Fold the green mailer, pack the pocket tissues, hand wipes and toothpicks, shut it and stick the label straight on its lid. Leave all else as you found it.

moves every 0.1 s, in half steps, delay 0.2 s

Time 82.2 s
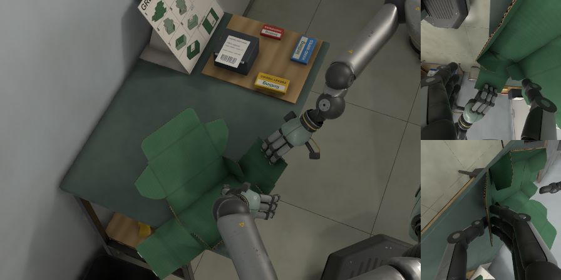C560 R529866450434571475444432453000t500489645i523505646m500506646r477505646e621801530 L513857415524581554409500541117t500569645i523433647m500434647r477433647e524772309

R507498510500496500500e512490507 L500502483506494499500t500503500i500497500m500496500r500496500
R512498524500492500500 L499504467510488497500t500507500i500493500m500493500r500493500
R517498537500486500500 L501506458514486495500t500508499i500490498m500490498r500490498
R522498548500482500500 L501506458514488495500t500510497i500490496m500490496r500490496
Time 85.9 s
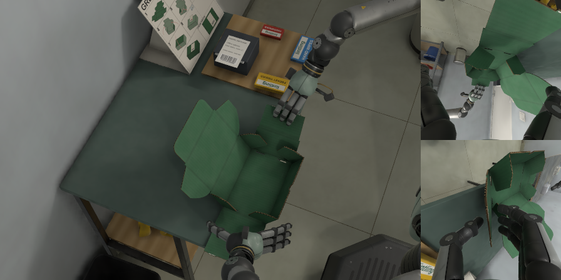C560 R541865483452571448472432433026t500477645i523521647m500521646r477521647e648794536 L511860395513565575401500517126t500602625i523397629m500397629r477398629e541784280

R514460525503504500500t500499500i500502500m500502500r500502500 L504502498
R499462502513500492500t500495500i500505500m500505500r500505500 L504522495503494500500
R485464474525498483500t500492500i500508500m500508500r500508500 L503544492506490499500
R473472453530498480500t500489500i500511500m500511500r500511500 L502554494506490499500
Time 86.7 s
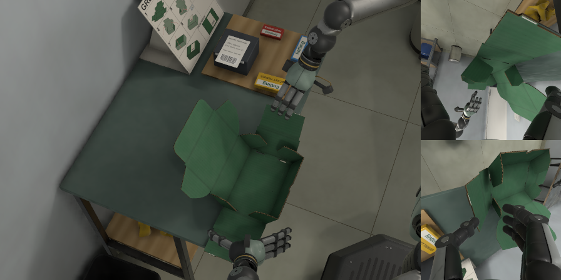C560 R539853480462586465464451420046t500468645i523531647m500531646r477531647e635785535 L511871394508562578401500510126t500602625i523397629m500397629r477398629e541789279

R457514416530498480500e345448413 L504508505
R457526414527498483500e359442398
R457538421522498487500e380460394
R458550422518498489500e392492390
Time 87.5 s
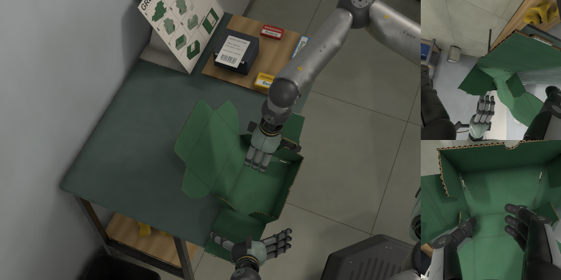C560 R521867447487599500460495409052t500464645i523533647m500534646r477533647e579771498 L512878397507562578400500510126t500602625i523397629m500397629r477398629e538791283

R504562498e492554497 L503496502500500500500
R503546500e495540496
R502536501
R503528502
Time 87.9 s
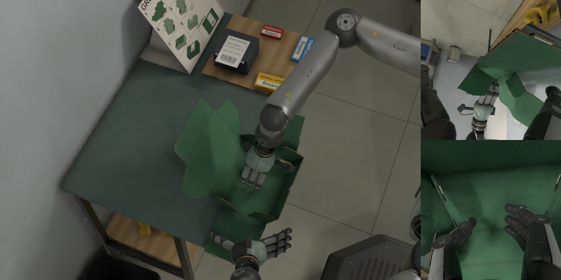C560 R519884444487599501460496409052t500464645i523533647m500534646r477533647e574781492 L512878397508562578400500510126t500602625i523397629m500397629r477398629e538791283

Rt500501500i500502501
hold
hold
hold
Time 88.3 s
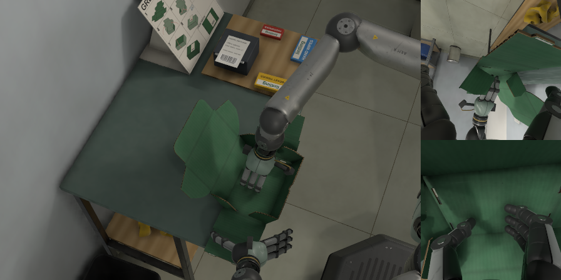C560 R519885443487599502460496409053t500463645i523532645m500534646r477533647e574783492 L513878396507562578400500510126t500602625i523397629m500397629r477398629e538791283

Rt500502501i500503503
L499500502
L498500503
hold
Rt500502501
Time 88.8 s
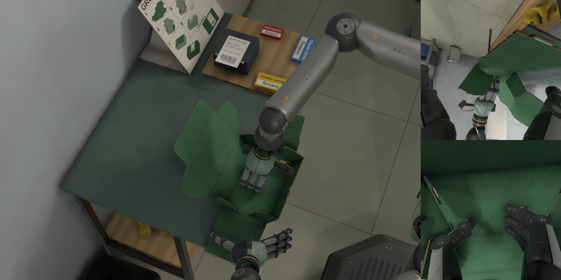C560 R519886444488599501460496409052t500464644i523533645m500534646r477533647e574783492 L512878397507562578400500510126t500602625i523397629m500397629r477398629e538791283

Rt500502502i500504503
hold
Ri500504503 L505506521
Rt500502501i500505503 L514520552500502500500
L511524566500504500500
L496514556500506500500
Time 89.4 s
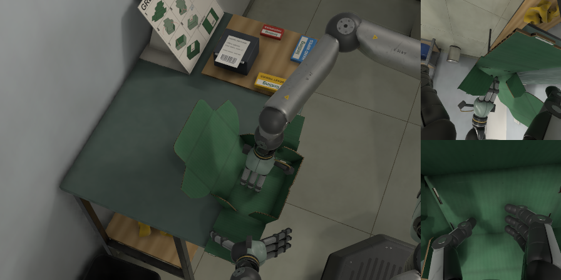C560 R519885444488599501460496409052t500464645i523533646m500534646r477533647e574783492 L513878398508562578400500510126t500602625i523397629m500397629r477398629e537792284

Rt500503501 L475506544500508500500
Ri500506503 L455502537500510500500
Rt500502500 L453500530500516500500e470494555
L461504526499524502500
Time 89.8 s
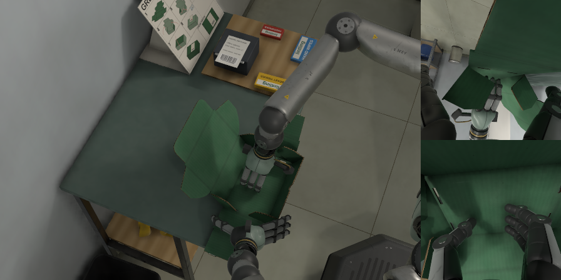C560 R519885444488599501460496409052t500464645i523533646m500534646r477533647e574783492 L512882410511561578401500514126t500602625i523397629m500397629r477398629e529794295

L478504523499528502500
L492500524500530500500
Ri500507502 L503498520500524500500t500496503i500504502m500504502
Rt500503500 L509496512t500493507i500508505m500508505
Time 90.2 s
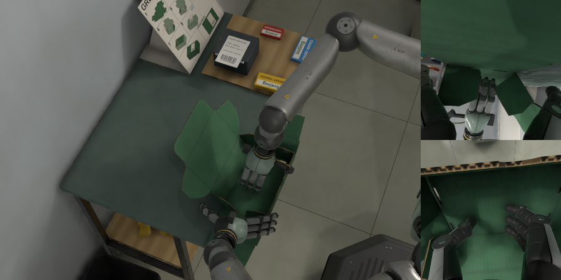C560 R519885444488599501460496409052t500464645i523533647m500534646r477533647e574783492 L505883416524561575405500531126t500602625i523397629m500397629r477398628e523793307

L509494504501502498500t500490509i500511506m500511506
Ri500507502 L509492504t500488510i500512507m500512507
L508492506501498498500t500487509i500512508m500512508
L508492506501498498500t500487509i500511508m500512508
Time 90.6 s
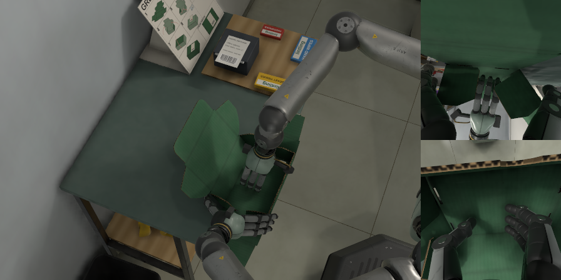C560 R519885444488599501460496409052t500464645i523533646m500534646r477533647e574783492 L506882418533561572409500542126t500597630i523405633m500405633r477398628e521793312

Ri500508503 L508494506t500500499i500511508m500499499
L508494506501500498500t500503498i500512507
L510492507503500500500t500497502i500501500m500504502r500501501
L510492507503500500500t500487507i500503500m500509505r500504503
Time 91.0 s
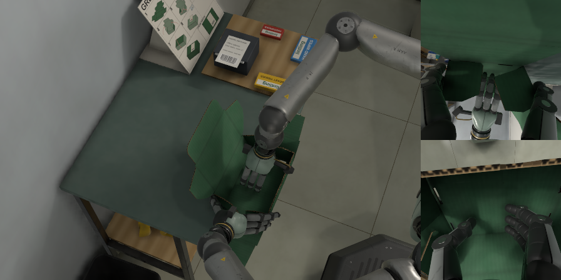C560 R519885444488599501460496409052t500464645i523534646m500534646r477533647e574783492 L507880418533560573409500541126t500587638i523418642m500412638r477398629e522793311

L510490507503498500500t500478511i500506502m500512507r500507506
L508492506t500479510i500509504m500511506r500508506
Rt500502501 L508494509501500498500t500485506i500509504
Ri500509503 Lt500489504i500511504m500508503r500505503
